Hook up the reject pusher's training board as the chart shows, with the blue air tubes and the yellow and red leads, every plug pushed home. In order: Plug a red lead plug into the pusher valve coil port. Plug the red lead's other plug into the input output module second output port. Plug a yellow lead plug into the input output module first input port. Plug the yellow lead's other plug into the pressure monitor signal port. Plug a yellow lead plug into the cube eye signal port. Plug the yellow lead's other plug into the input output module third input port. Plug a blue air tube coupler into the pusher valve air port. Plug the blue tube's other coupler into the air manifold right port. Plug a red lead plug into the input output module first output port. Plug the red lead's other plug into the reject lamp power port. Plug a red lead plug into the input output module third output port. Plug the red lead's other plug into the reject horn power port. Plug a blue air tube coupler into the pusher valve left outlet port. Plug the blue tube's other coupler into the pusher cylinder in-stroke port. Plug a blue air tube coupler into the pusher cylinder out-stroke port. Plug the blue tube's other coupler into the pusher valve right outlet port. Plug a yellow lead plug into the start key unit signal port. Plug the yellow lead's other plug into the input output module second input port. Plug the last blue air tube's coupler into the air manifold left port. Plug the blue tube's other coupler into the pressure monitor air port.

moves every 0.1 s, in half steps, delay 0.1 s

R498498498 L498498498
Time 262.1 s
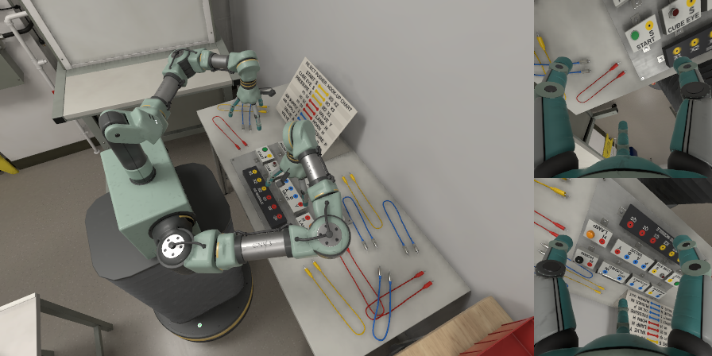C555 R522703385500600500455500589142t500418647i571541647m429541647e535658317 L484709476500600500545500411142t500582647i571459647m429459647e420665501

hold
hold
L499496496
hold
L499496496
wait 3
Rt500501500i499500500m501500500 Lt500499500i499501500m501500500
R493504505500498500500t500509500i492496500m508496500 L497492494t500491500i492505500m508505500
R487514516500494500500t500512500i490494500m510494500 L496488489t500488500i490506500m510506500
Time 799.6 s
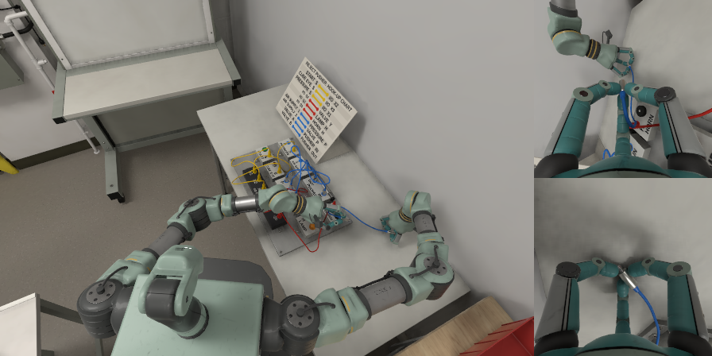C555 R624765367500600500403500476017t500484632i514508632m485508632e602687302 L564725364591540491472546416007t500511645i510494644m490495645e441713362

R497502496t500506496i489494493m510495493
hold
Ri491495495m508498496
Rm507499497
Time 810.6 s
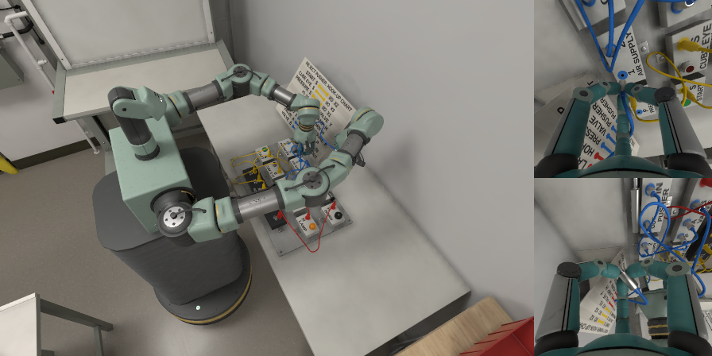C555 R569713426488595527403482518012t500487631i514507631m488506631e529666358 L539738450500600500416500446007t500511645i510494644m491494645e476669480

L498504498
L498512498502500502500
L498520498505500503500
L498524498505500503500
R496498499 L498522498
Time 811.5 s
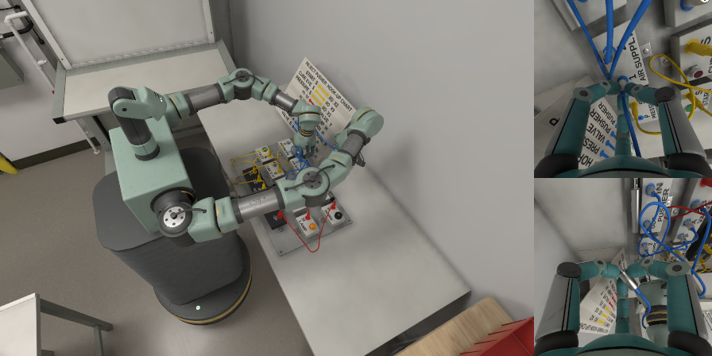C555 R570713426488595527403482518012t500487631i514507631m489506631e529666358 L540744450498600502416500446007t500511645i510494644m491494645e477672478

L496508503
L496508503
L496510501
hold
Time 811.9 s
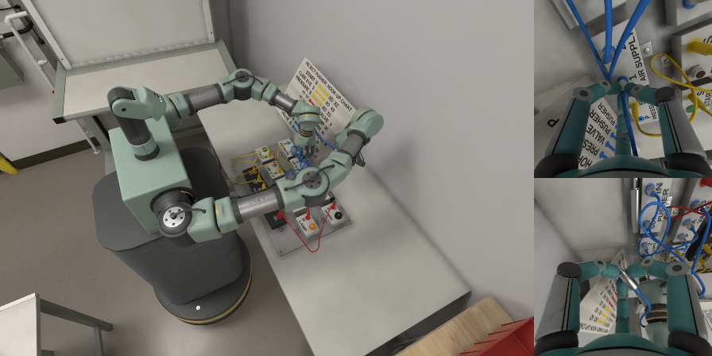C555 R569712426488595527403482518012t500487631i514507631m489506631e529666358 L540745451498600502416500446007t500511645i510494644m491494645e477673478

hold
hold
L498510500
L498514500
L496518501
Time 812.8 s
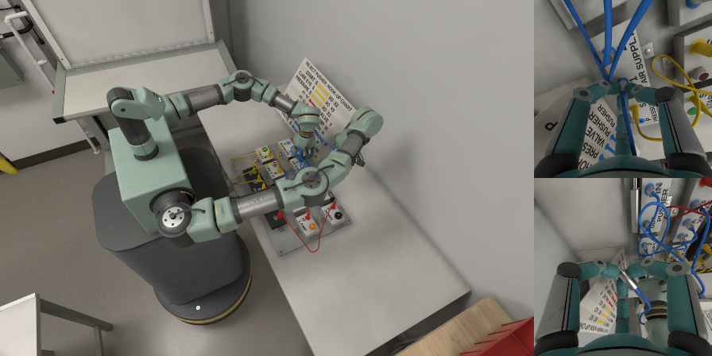C555 R569712426488595527403482518012t500487631i514507631m489506631e529666358 L540747450498600502416500446007t500511644i510494644m491494644e477674477

hold
hold
L496510501
L496500501t500477485i472516477m528517476
L496498501t500484491i479512485m521512485
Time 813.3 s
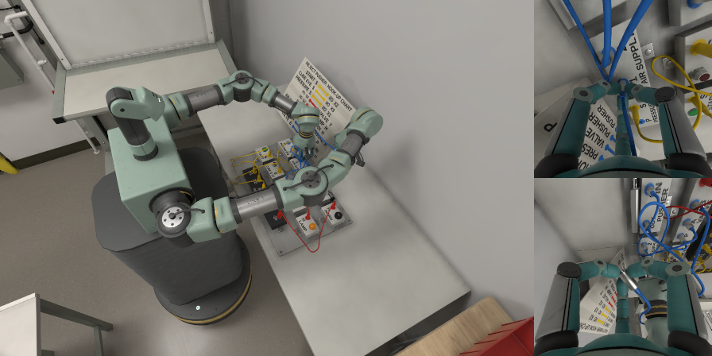C555 R569712426488595527403482518012t500487631i514507631m489506631e529666358 L540747450499600502416500446007t500511644i510494644m491494644e477674477

Lt500499498i495502496m504503496
Lt500510502i507495502m491495502
L496498499t500511502i509494502m489494502
Lt500511502i510493503m489494503
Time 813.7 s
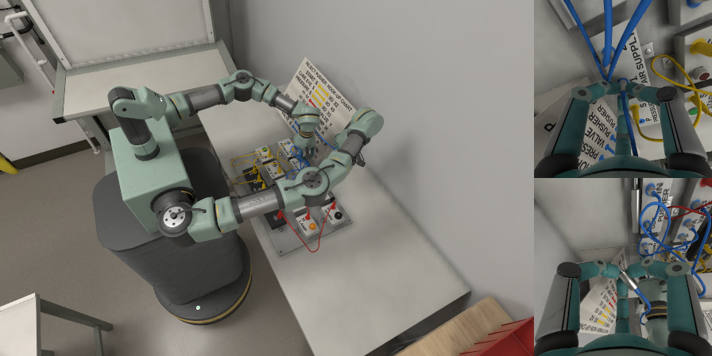C555 R570713426488595527403482518012t500487631i514507631m489506631e529666358 L540747451498600502416500446011t500515645i512494644m489494644e477674478

Lt500504501i505497502m495497502
Lm499499500
Lt500498500i500501500
hold
L498494500
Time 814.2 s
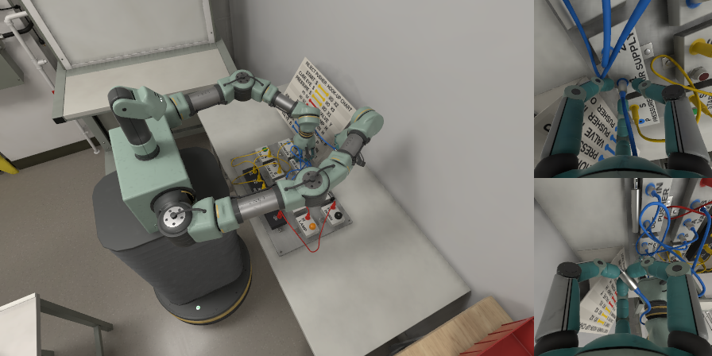C555 R570713426488595527403482518012t500487631i514507631m489506631e529666358 L539747451498600502416500446030t500523647i520488647m480488646e477674478

L498482500
L498468498
L496446499
Rt500502498i490494493 L496428499
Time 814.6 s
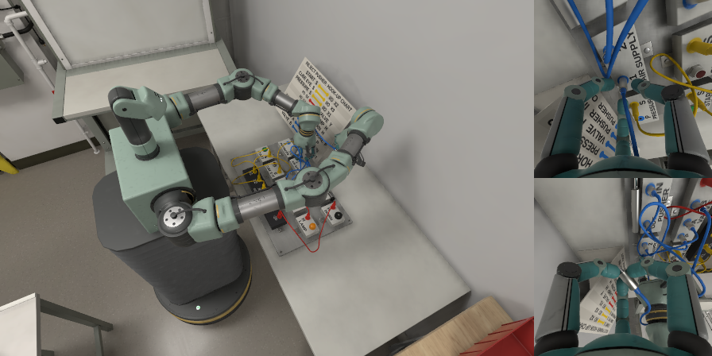C555 R570713426488595527403482518012t500487631i514507631m489506631e529666358 L540744450498600502416500446029t500522647i520489647m480488646e477672478

L496410501e499454494
L496404501e497452492
L498412500
L498430500
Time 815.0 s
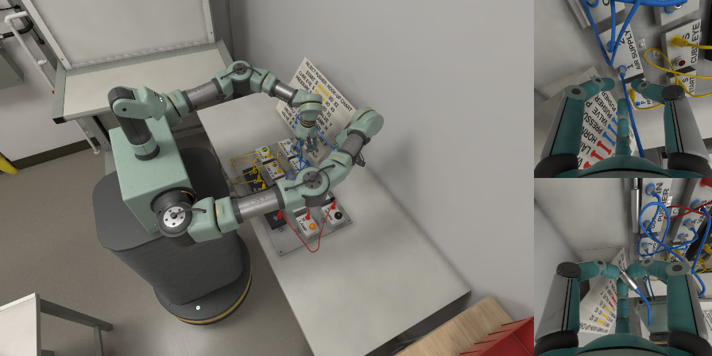C555 R569713426488595527403482518012t500487630i514507631m489506631e529666358 L539730451498600502416500446029t500522647i520489647m480488646e476665478

L498456498
L496476499
Ri489493492
hold
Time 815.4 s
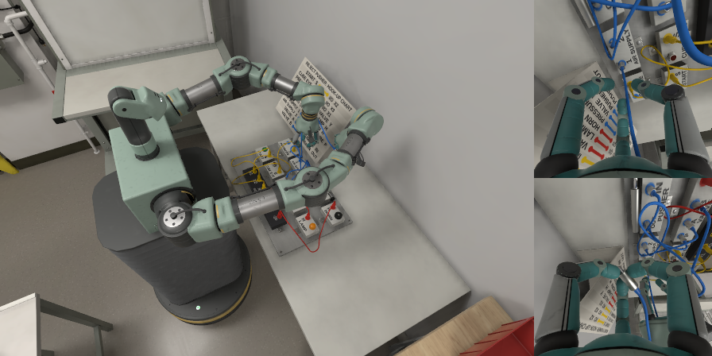C555 R569712426488595527403482518012t500487630i513508631m489506631e529666358 L540723450498600503416500446029t500522647i520489647m480488646e476659477

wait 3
Ri490493492
hold
hold
Rm508502496
hold
Rt500502500
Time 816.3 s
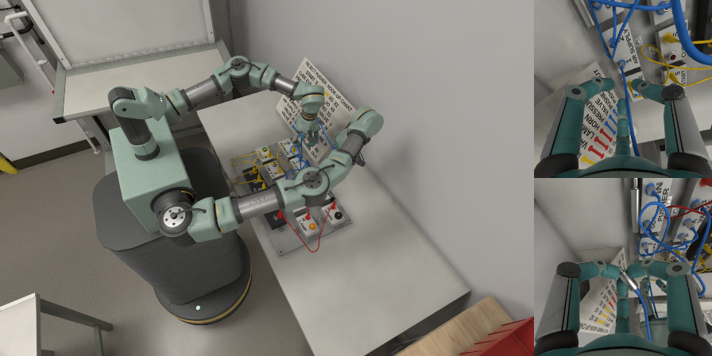C555 R569712426488595527403482518012t500487630i513508631m489506631e529666358 L539723450498600503416500446029t500522647i520489647m480488646e476659477

hold
hold
hold
hold
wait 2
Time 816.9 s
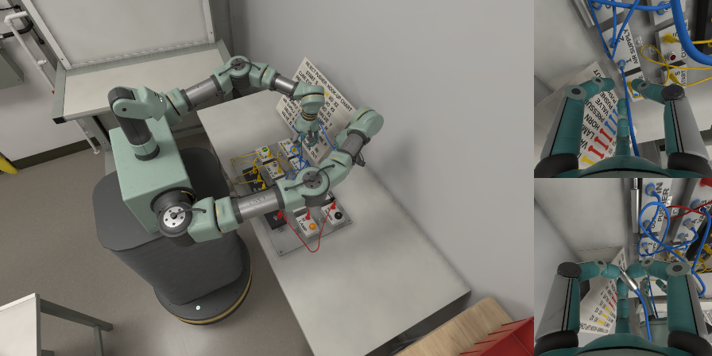C555 R569713426488595527403482518012t500487631i513508631m488506631e529666358 L539723450498600503416500446029t500522647i520489647m480488646e476659477

hold
hold
hold
hold
Ri490493493
Rt500502499
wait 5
R497496507502502498500 L498496498
R501496516503504495500 L497496496500504500500
R504494536509506490500 L494496491500506500500
R507494552514508485500 L494496487500510500500
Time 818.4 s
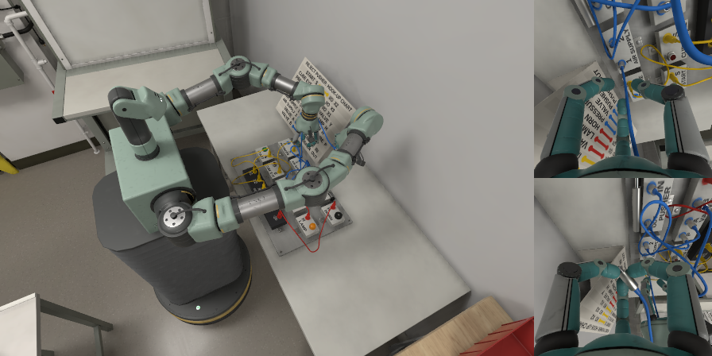C555 R570712427489595528403483519012t500487631i514508631m489506631e529666358 L540723450498600503416500446029t500522647i520489647m480488646e476659477

R512492571517510479500m507502497 L493496483498514498500
R516492582520514476500 L493496481498516498500
R517490586520514476500 L493498481500516500500
R516490580521514478500 L493498483500514500500
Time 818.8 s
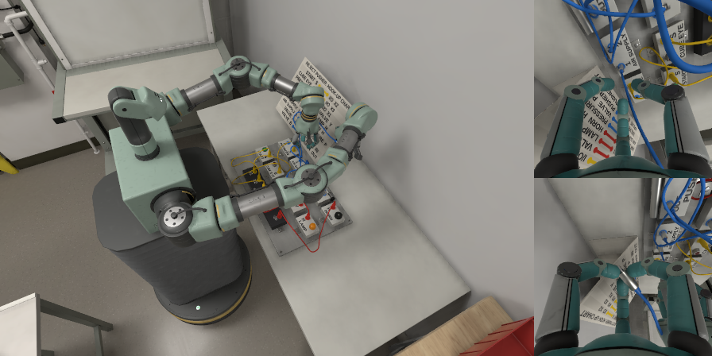C555 R573712437500593536403491523012t500487631i514507631m489506630e528668362 L539723448498600502412500452029t500522647i520489647m480488646e476659476

R513490567517510481500 L493498483500512500500
R511492553515508483500 L493498485500510500500
R507494539512506488500 L494498489500508500500
R502496526509506490500 L495498493500506500500
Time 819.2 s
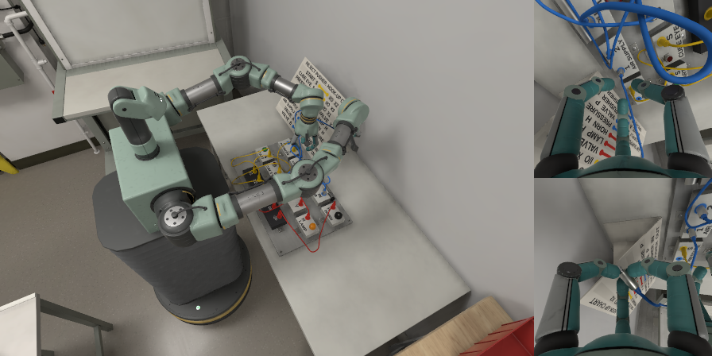C555 R576710450513589545404499529012t500487631i514507631m489506630e526670368 L538723445498600503409499459029t500522647i520489647m480488646e476658476

R500496514
hold
hold
hold
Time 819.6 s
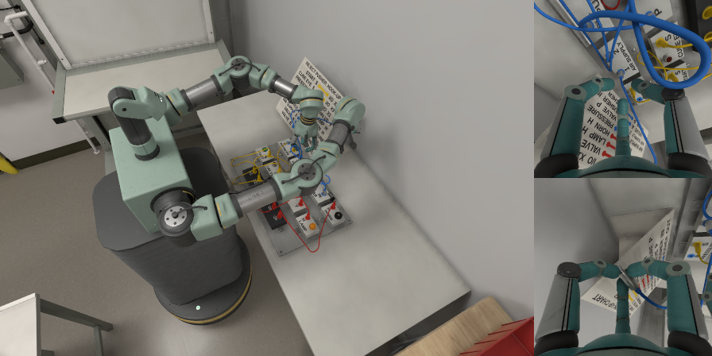C555 R577710454517586547405502531012t500487631i514507631m489506630e526671369 L538723444498600503408499461029t500522647i520489647m480488646e476658475

hold
hold
hold
hold
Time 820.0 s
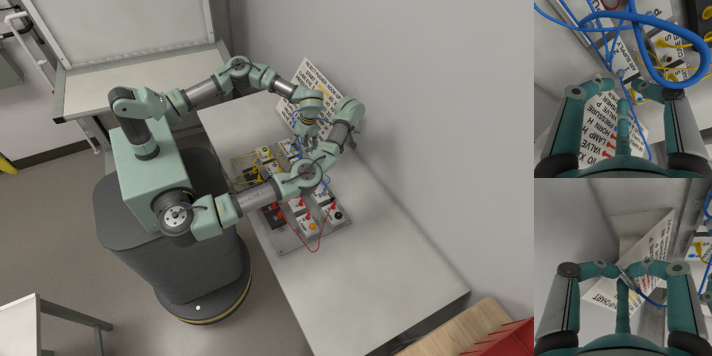C555 R578710454517586547405502531012t500487631i514507631m489506630e526671369 L538723444498600503408499461029t500522647i520489647m480488646e476658475

hold
hold
hold
L498482498
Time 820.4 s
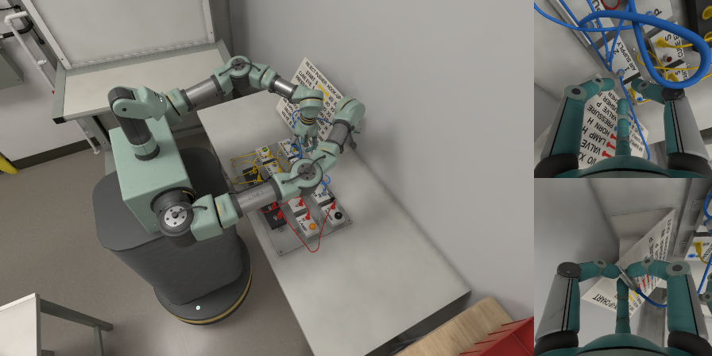C555 R578710454517586547405502531012t500487631i514507631m489506630e526671369 L538723445498600503408499461029t500522647i520489647m480488646e476658475

L498462498
L498434498
L498410498
L498382500
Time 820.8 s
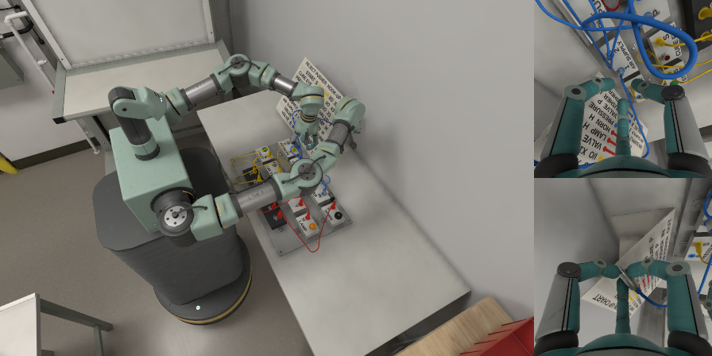C555 R578710454517586547405502531012t500487631i514507631m489506630e526671369 L538718445498600503408499461029t500522647i520489647m480488646e476655475

L499362504499500496500
L505366517490500479500
Ri489494491 L509386531480500457500
L515414542469498436500e426516626
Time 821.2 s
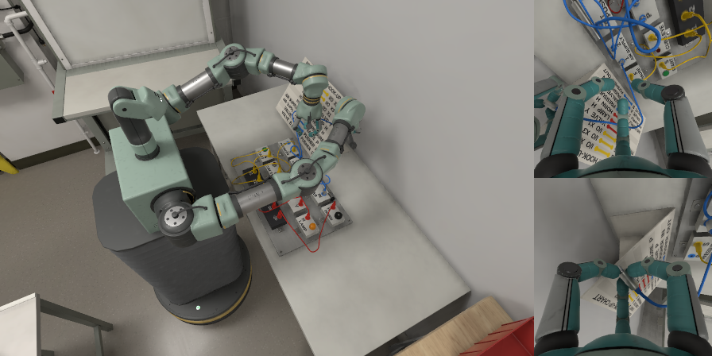C555 R578710454517586547405502531012t500487631i514507631m489506630e526671369 L539698445501600502408502461029t500522647i520489647m480488646e473643472

L518436546463498423500
L522454545459498416500
L525466542457498414500
L531478539457500414500
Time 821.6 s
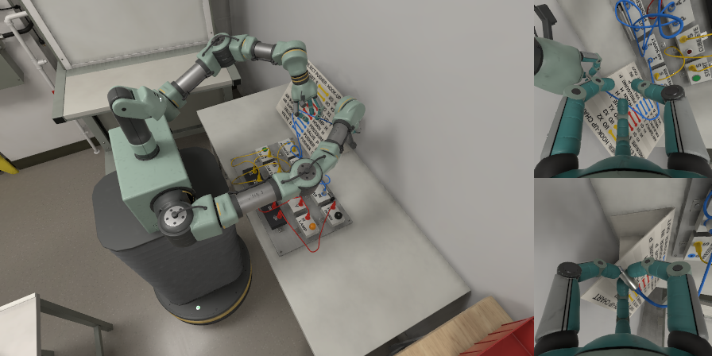C555 R577710454517586547405502531012t500487631i514507631m489506630e526671369 L543686452539590484414530458029t500522647i520489647m480488646e459648494

L539492536457500416500
L554520531463500427500
L569550523472500440500
L573576510481500463500
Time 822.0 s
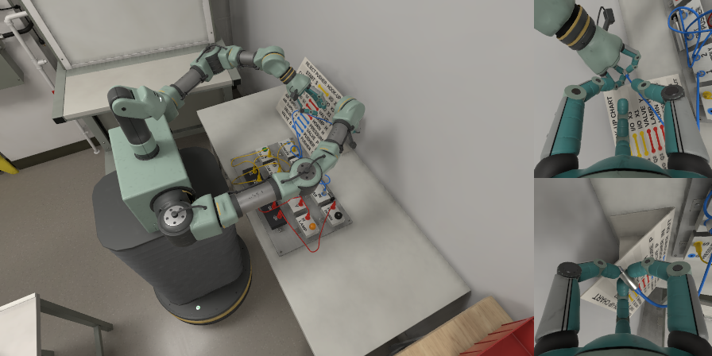C555 R577710454517586547405502531012t500487631i514507631m489506630e526671369 L551683458575557466435554447029t500522647i520489647m480488646e447670510

L566588497
L543582489497500492500
R495496495 L520568488
L503544493
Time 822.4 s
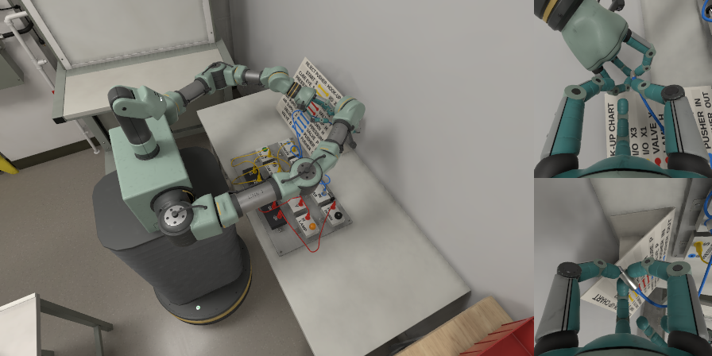C555 R578710454517586547405502531012t500487631i514507631m489506630e526671369 L563696459583541462444559442029t500522647i520489647m480488646e450687508

L497522496
hold
hold
hold
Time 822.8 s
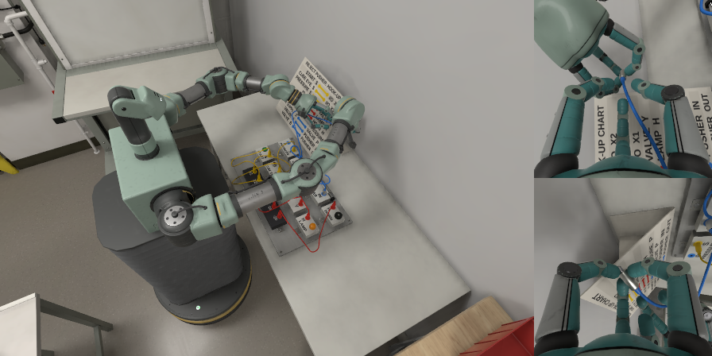C555 R577710454517586547405502531012t500487631i514507631m489506630e526671369 L563702459583540462444560442029t500522647i520489647m480488646e450691508

hold
L497498496
hold
hold
L499498494
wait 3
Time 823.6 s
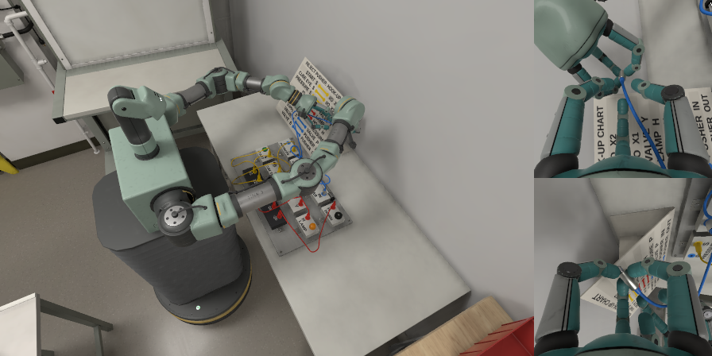C555 R577710454517586547405502531012t500487631i514507631m489506630e526671369 L563702458583540462444560442029t500522647i520489647m480488646e450691507

L498496498
hold
L503498495
L512502488
L525508481
L534514476
L536514476
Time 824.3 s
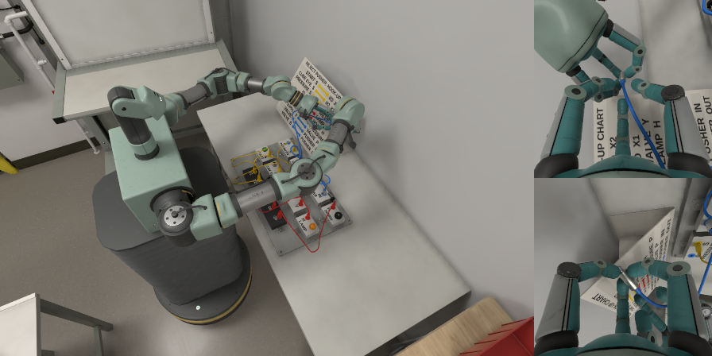C555 R577710454517586547405502531012t500487631i514507631m489506630e526671369 L565703457583540462444560442029t500522647i520489647m480488646e452691506

L529512481
L520506486
hold
hold
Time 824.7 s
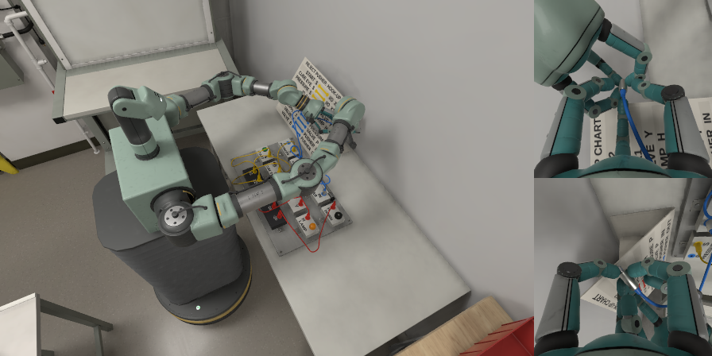C555 R577710454517586547405502532012t500487631i514507631m489506630e526671369 L571705454583540462444560442029t500522647i520489647m480488646e456692502

Rt501502498i488495492m506502498 Lt500501500i499499500
Lt500492500i492504500m507504500
Lt500496499i496501498m503502499
Lt500489495i485508492m514508493
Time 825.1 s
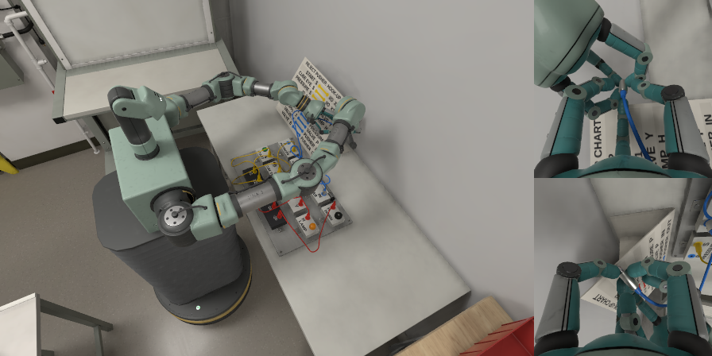C555 R578710454517586547405502532012t500487630i514507631m489506631e526671369 L571705454583540462444560442026t500520647i518490647m481489647e457692502

Lt500496500i496502500m505502500
Lt500499502i500500503m498498502
Lt500498499i496503498m506501498
Lt500487491i482511486m520509486
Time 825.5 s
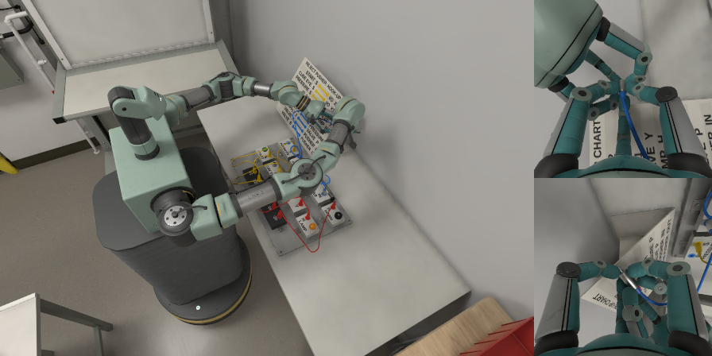C555 R577710454518586547405502532012t500487630i514508631m489506631e526671369 L571706454583540462444560442013t500513646i512493646m485494646e457692501

Lt500478487i473516479m531515479
Lt500484492i480512487m523510487
Lt500484492i480512487m523509487
Lt500484491i479513485m524510485
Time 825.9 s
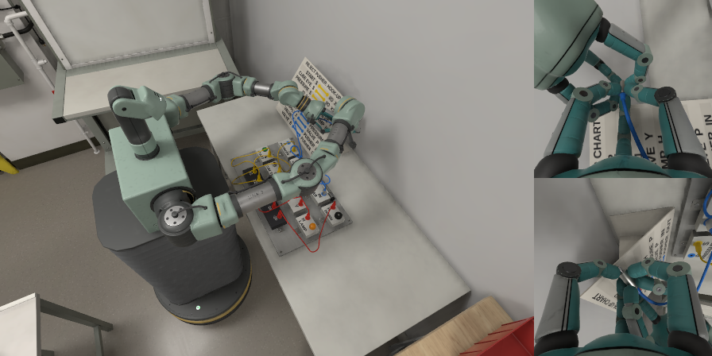C555 R577710454517586547405502531012t500487630i514508631m489506631e526671369 L572706454583540462444560442008t500511644i510494644m487496645e457692501

Lt500483490i478513484m525510484
Li477514483
Lt500482490m526511483
Lt500481489i477514482m527511482
Lt500481488i476514481m527511481
L498496498i475515481m528512481
Rt500501500i488493491m507502496 Lt500480487i475515480m528512480
Lm529512479
Lt500479487i474516479
Lt500479486i473516478m530513478
L498496498m531513477
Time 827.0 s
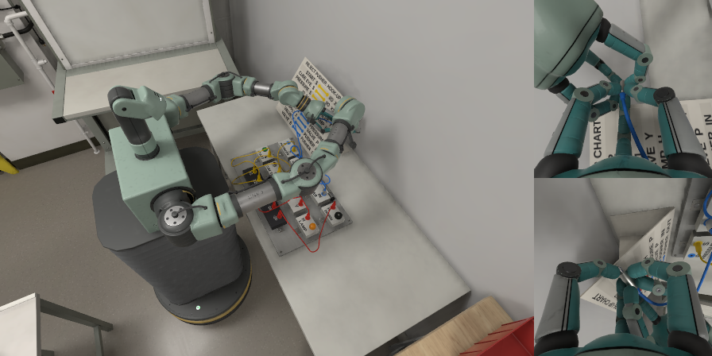C555 R577710454517586547405502532012t500487630i514508631m488506630e526671369 L572706454583540462444560442007t500510644i509494644m487496645e457692501

Lt500478486i472517477
Ri491495494m505500498 Lt500478485i472517476m532513476
Rt500501500i497498498m502501499
Rt500499500i501500500m500501500
Rt500498500i502501500m499502500
Rt500496500i503501500m498502500
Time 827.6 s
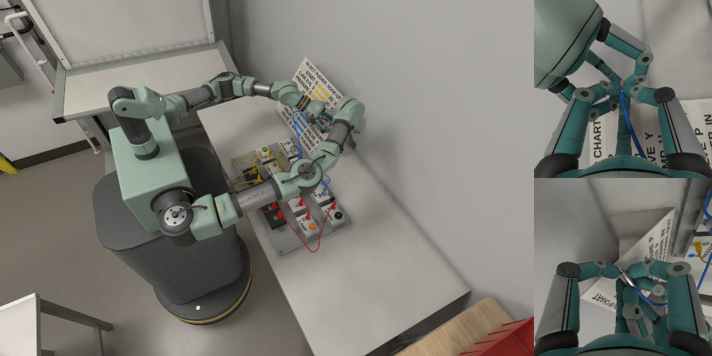C555 R577710454517586547405502532013t500486630i514508631m487505631e526671369 L572706454583540462444560442007t500510644i509495644m487496645e457692501

Rt500495501i503502500m497503500
Rt500493502i504502501m495505501
Ri502501501m494506502
Ri501501501m494506502
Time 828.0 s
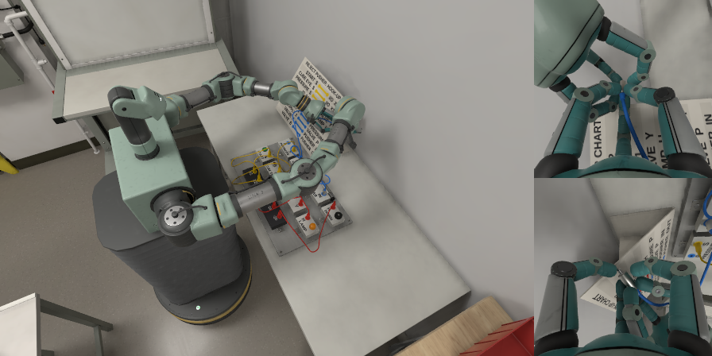C555 R577710454517586547405502532023t500481631i518510631m484508631e526671369 L572705454583540462444560442007t500510644i509495644m487496645e457692502

Ri501501501
R497498496m497504502 L495496497
R505502493 L488492500
R514506487 L479488506
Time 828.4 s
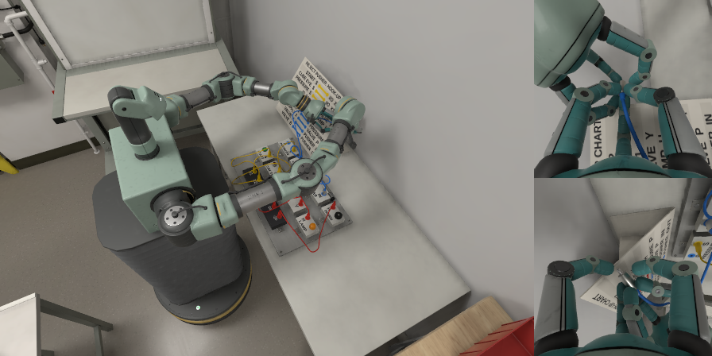C555 R577710454517586547405502532030t500477632i519511632m479512632e526671369 L571705454583540462444560442007t500510644i509495644m487496645e457692502

R522510474m501501500 L462484515499498504500
R522510460498498500500m502498499 L447484521494494511500
R507504446494498501500m503497499 L439488525484486525500
R485496438490496502500 L441496524473478541500
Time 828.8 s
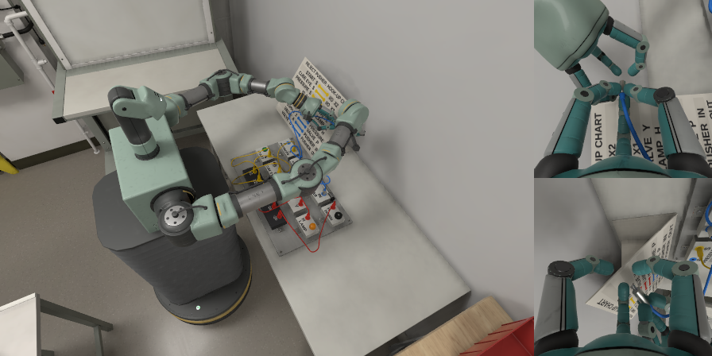C555 R581712451517586547405502531031t500477632i519511632m478514633e526672368 L567704457583542462444558441007t500510644i510495644m488495645e453691505

R468488432486496502500 L447502523463468555500
R460486430485496505500 L449508523460460564500
R458484430483496505500 L453510520461452568500
R456482432483496505500 L453512520463448567500
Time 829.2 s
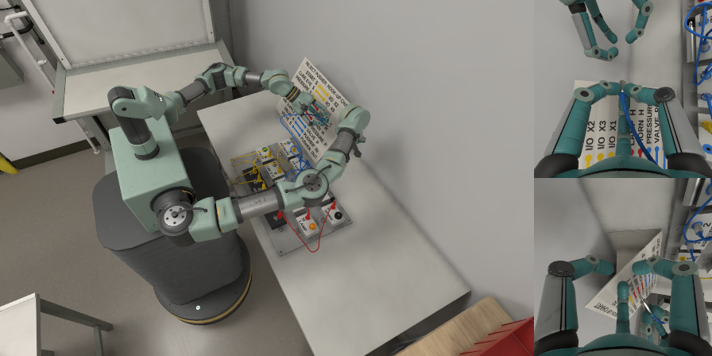C555 R578711441515590542404503529029t500477632i519511632m481511632e529670358 L557704461575556466443530424007t500510644i510495644m488495645e449685509

R454482435483494505500 L455514520464444565500
R452480435483494505500 L457516520468440564500
R451480437483494505500 L459516519472436562500
R451480437483494505500 L458518517476434561500
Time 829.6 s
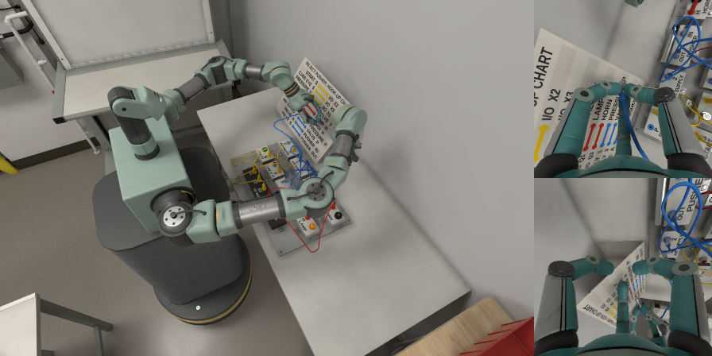C555 R571709430512594533404503526029t500477632i519511632m481511632e531667348 L550708465559576473466494406007t500510644i510495644m488495645e451678508

R451480437483494505500 L459520519481430558500
R450480435481494505500 L459522519485428557500
R450480435481494505500 L459524519491426554500i471517476m531515476
R448480436481494505500 L459528519493424552500
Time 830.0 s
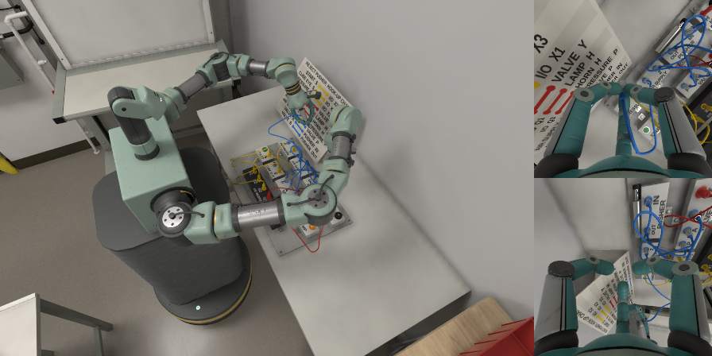C555 R563706419509597524403503523029t500477632i519511632m481511632e531662340 L543712469539590482509477403007t500510644i510495644m488495645e454671505

R447478436481494505500 L459532519498424549500
R444478434479494508500 L457538522502424546500e531496470
R444476430479492508500 L455548522507428541500e532504472
R444478430479492508500 L455558522508432537500e523520480
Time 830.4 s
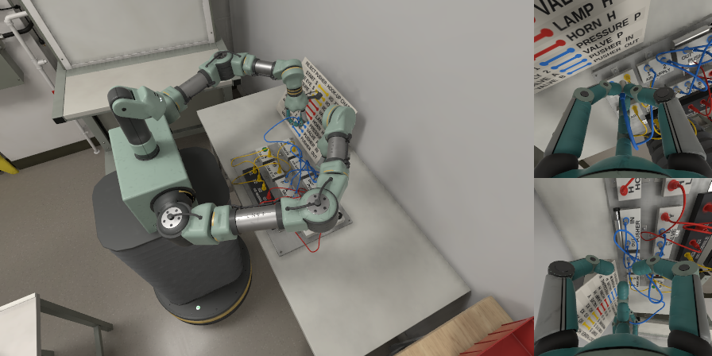C555 R554703408505599513402503519029t500477632i519511632m481511632e530657334 L536718473517598492555484418007t500510644i509494644m487496645e459668501

R447478438481494507500 L459572519509450527500
R455482449483496507500 L466578516507470517500
R470488469 L477574510
R483494485 L487562506
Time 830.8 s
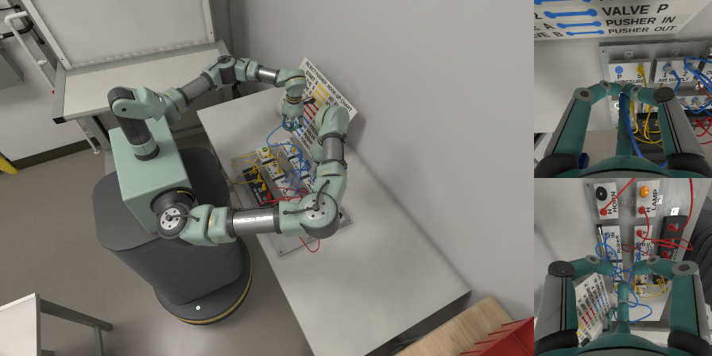C555 R546700397501600503401501515029t500477632i519511632m481511632e528651328 L529729476501600499580499440007t500510644i509494644m487496645e460672500

R493496495498498500500 L494538501500498500500
L496520501
hold
R498498498 L498500498
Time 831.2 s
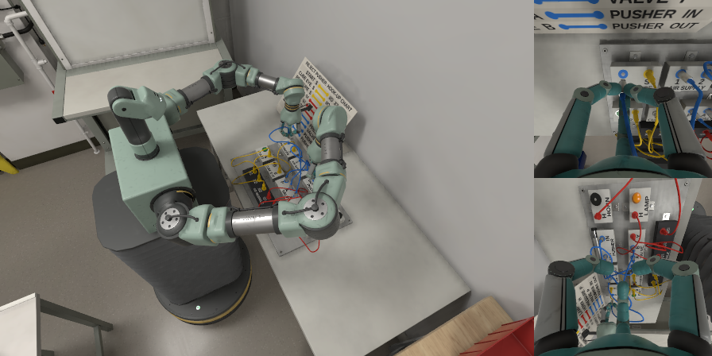C555 R544699395500600500401500514029t500477632i519511632m481511632e528650327 L527738477500600500581500442007t500510644i509494644m487496645e460677500

hold
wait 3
R500498500
L498496500
hold
